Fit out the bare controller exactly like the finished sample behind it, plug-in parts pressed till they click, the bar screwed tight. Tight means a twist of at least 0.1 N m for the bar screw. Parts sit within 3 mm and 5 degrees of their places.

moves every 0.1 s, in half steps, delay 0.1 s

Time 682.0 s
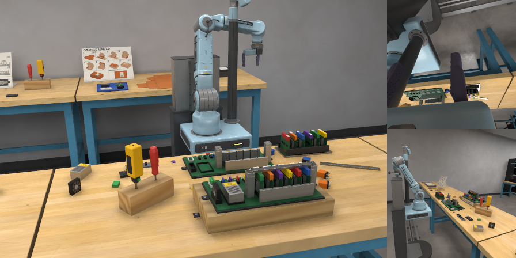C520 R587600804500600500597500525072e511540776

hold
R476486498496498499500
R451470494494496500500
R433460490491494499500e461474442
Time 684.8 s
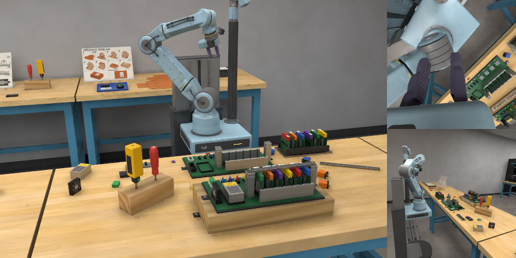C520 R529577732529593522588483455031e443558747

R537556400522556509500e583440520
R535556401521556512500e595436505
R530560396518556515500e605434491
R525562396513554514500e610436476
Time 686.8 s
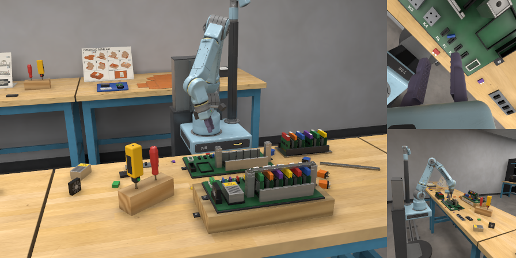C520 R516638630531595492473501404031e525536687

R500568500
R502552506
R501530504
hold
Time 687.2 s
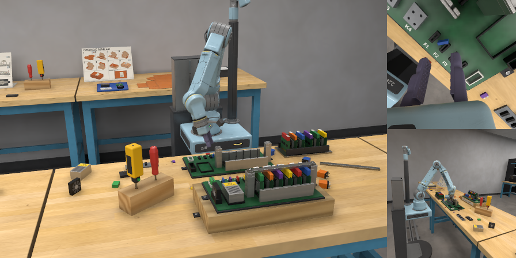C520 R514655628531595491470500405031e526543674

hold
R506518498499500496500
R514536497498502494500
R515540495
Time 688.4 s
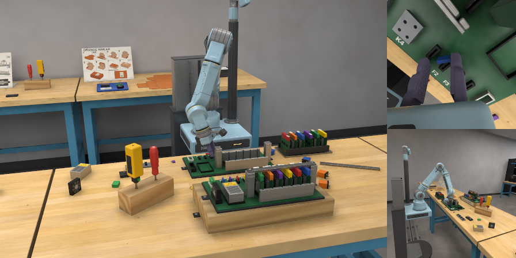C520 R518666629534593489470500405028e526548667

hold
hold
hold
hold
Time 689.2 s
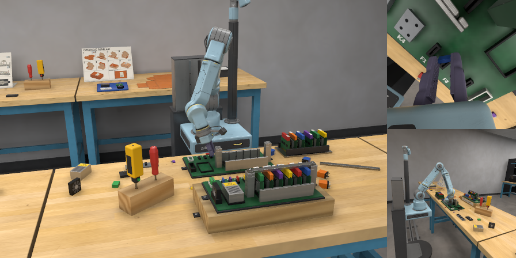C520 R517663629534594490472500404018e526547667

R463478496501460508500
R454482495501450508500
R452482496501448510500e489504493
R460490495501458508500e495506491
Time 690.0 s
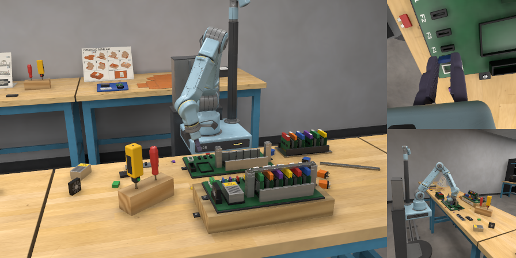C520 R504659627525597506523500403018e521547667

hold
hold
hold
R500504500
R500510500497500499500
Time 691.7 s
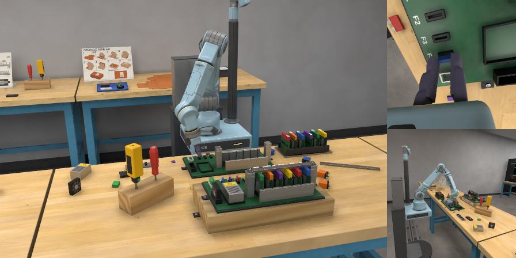C520 R504665627526596505523499403018e520550662

hold
hold
R500506500
R500502500
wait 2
R500502500500500500513
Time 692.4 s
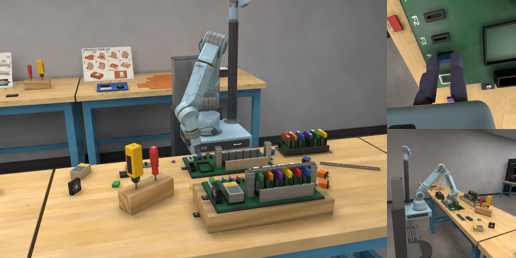C520 R504666627526596505523499403018e520551662

hold
hold
hold
R499498498
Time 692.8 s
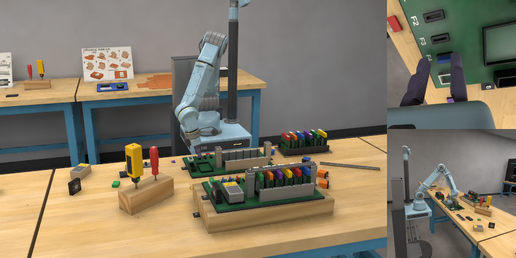C520 R504666627526596505523499403031e520551662

R501494496
R500488494
R499482496
R499476498499492503500
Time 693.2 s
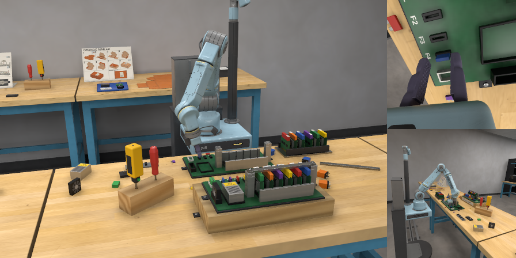C520 R504664626526596505523499403031e520550663

R504472499499476509500
R516474497496462514509
R533476491495460515500
R555480483494458513500
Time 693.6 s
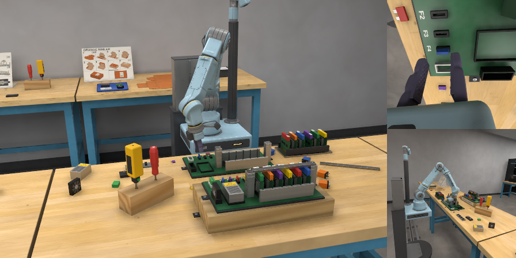C520 R506658626517598507542499409038e523547667

R579486477492458513500
R596490473490456514500
R604494470489456512500
R605498468489456510500
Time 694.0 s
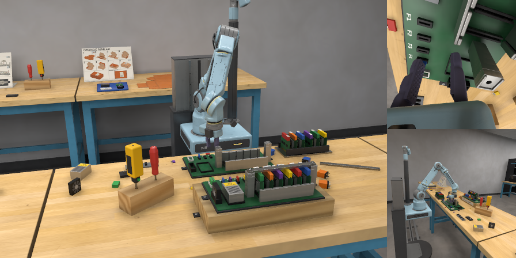C520 R524655621505600505569500427040e534545672

R605500468487456511500
R606500469486458509500
R604500470486458507500
R606500469486456507500
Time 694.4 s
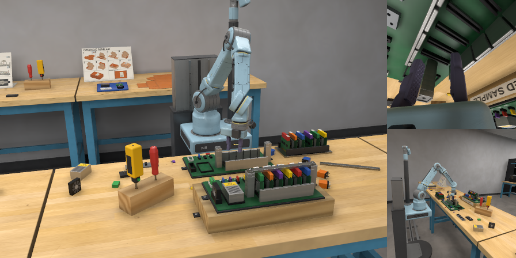C520 R547655614498600496589500454040e546548675

R606500469485456505500
R607500467484456503500
R607500467484456501500
R606500469484456501500
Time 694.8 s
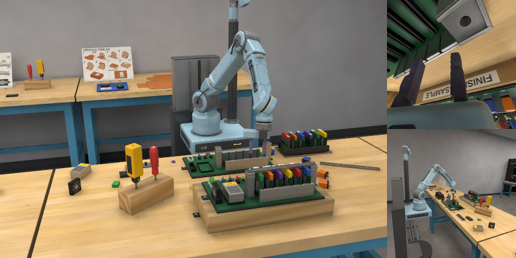C520 R570655607498599483599500486040e556552676

R608500469483456500500
R608500469484458497500
R608500469484458497500
R610502468483456495500
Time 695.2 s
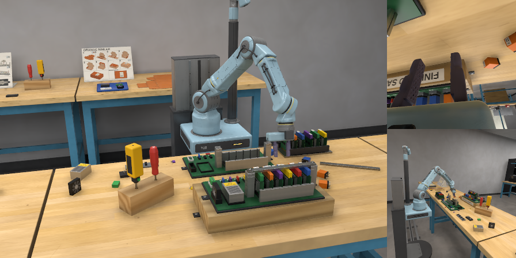C520 R594655600506596472598500519040e563557675

R608506471483456495500
R602510471485456493500
R593514474487458492500
R571518479486460490500
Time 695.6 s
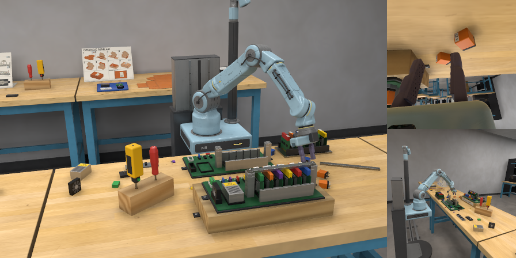C520 R617656594520592465586500550040e568565670

R545526489488460489500
R523526494490464491500
R509522495493474492500
R504514499496484495500
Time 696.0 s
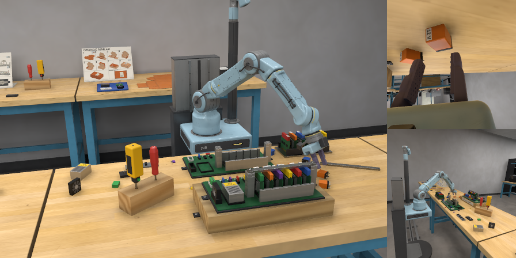C520 R627661592536587466569500572040e565571662

hold
R500502500499498498500
hold
R497500499
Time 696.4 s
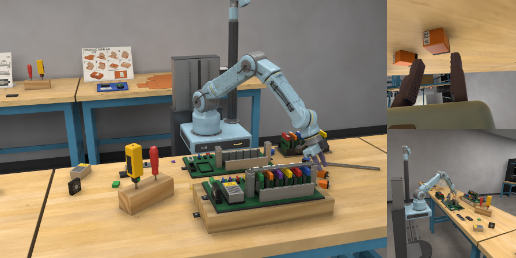C520 R627663592539586466566500576040e562572658

R498508501501498502500
R499526503501496504500
R502536499
R505534496
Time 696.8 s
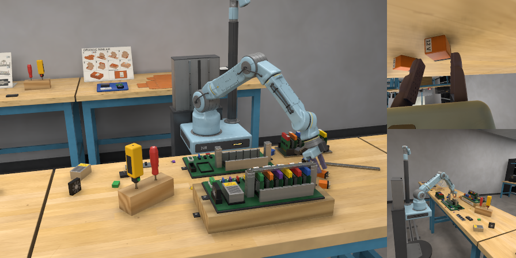C520 R627666592538586467564500577040e563573658

R505522496
R501512496
R499504496
hold
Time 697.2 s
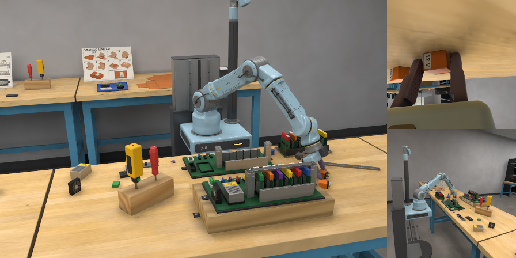C520 R628670591538587468564500577040e564577656

R499500498500498500460
hold
R500500500
hold
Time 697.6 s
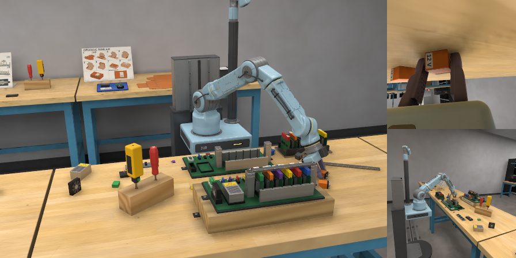C520 R627670591539586468564500577028e563577655

hold
hold
hold
hold
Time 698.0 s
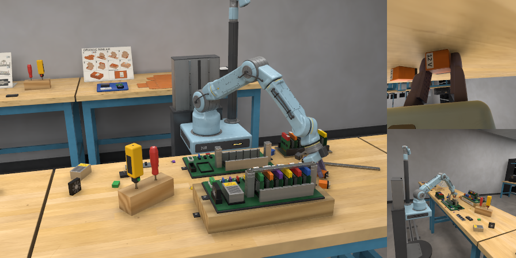C520 R627670591539587468564500577027e563577655

R498476501503504501500
R496450501506510504500
R494420502510518509500e522464545
R491410503513528514500
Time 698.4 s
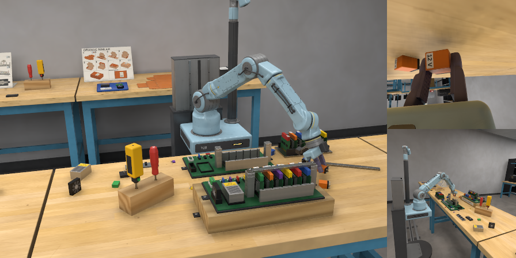C520 R627663591535588469568499574027e564574658

R484408508516532516500
R472418512518532515500
R452436519520536514500
R432450530524540515500
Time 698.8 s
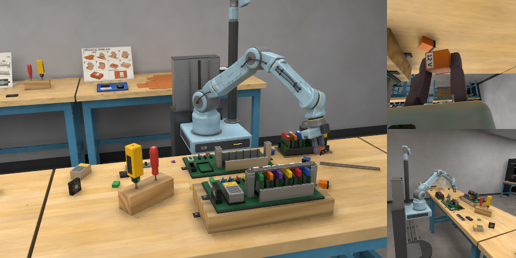C520 R622645593518595474583499556027e568567668

R415462540530546513500
R405474544534548512500
R402486547536550511500
R402494547537550508500
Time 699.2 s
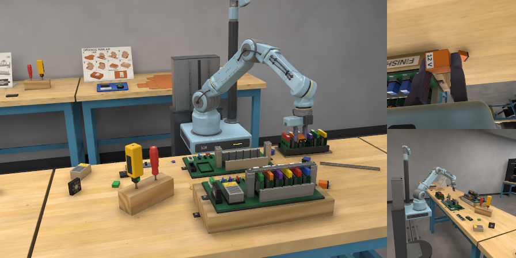C520 R603637602504600492597498524027e564560672

R402498547537550504500
R405500548538550499500
R406500548537552496500
R406500548536552494500
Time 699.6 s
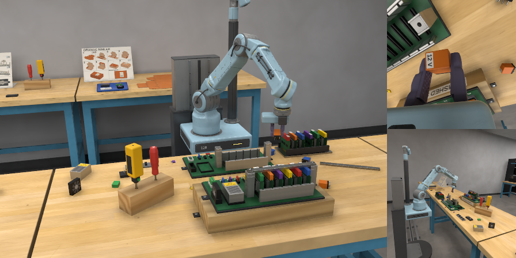C520 R583637612504598518599499486027e556554673

R406500548537552489500
R410498546535550486500
R408498545532550482500
R411500544531550481500
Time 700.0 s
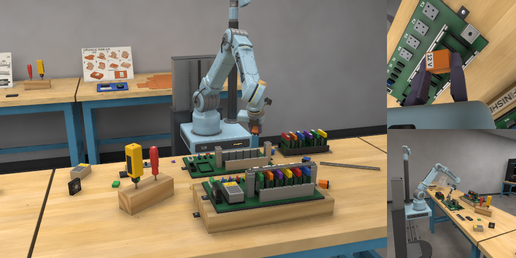C520 R563636622523590538586499449027e543549672

R413506543528550477500
R415512540525550474500
R420520537522548473500
R432530530519544474500e452512472
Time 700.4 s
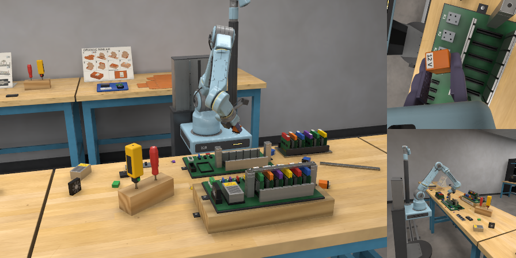C520 R544638631554575540561499421027e529545671

R453544518515540476500
R472554512513538476500
R484566503511536477500
R494566500508530480500
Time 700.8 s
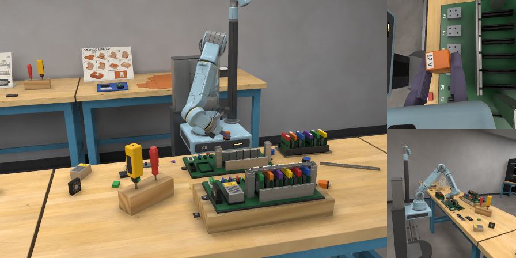C520 R535648635577558527534500406027e520550663

R498556501504518488500
R500540500
R500520500
hold
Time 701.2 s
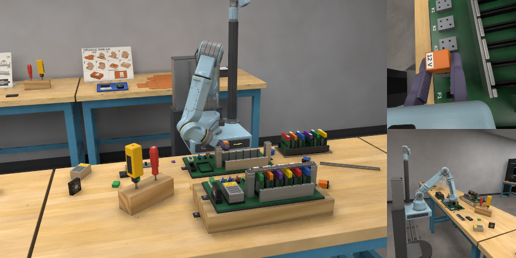C520 R535658635583551520523500403027e515559652

hold
hold
R501504496499500498500
R500508494499500496500
R500510494
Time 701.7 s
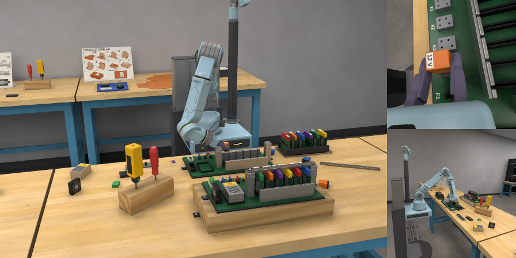C520 R535660634584551520523499403027e515560651

R499508498
R500506500
R500506500
R500506500
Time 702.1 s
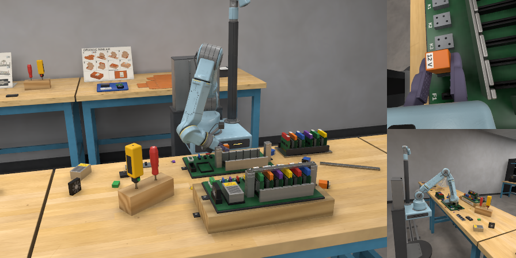C520 R535661634584550520523499403027e515562650

R500506500
R500508500
R500510500
R500512500
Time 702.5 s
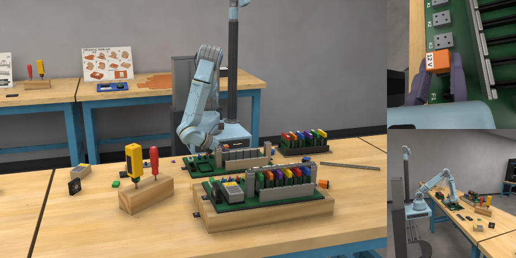C520 R535662634584550520523499403027e514563649

R500514500
R500514500
R500516500
R500516500
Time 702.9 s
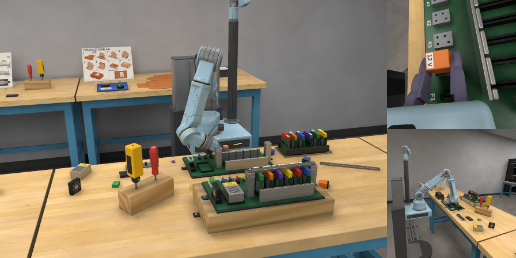C520 R535663634584550520523500403027e514564648

R500514500
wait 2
R500508500
R500504500
R500502500
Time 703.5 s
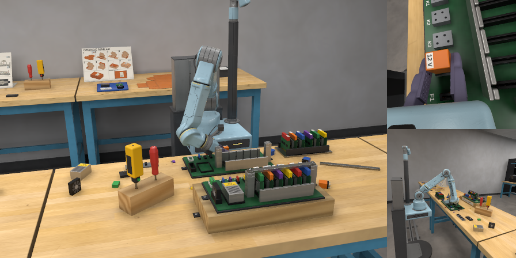C520 R535664634585550520523499403027e514564648

hold
hold
R500500500500500500500
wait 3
R500500500500500500513
hold
hold
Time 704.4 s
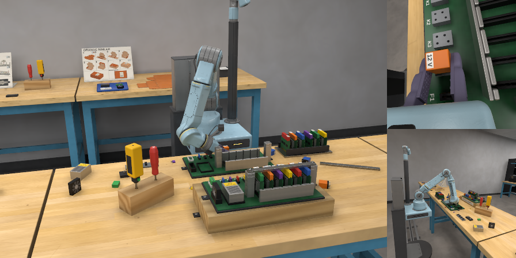C520 R535664633584550520523499403027e514564648

hold
R499500498
R499498496
R494494494498500501500
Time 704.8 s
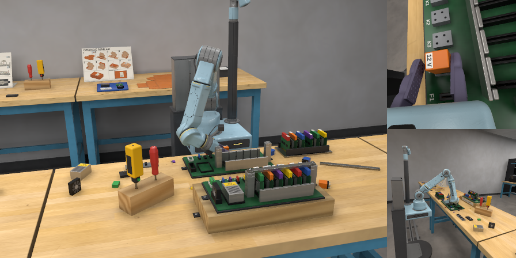C520 R535663633584550520523499403040e514564648

R485488493
R477482493
R470476493
R464480500500500506500
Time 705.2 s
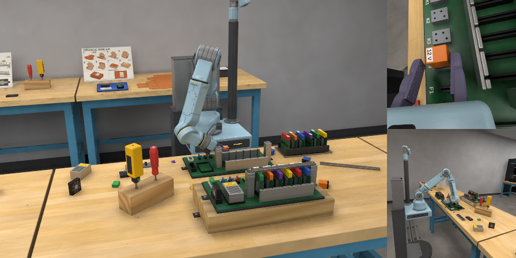C520 R532662632584550519523499403040e512562649

R457494515495500523500
R447506531492500539491
R435510539488498551500
R427510538487498560500
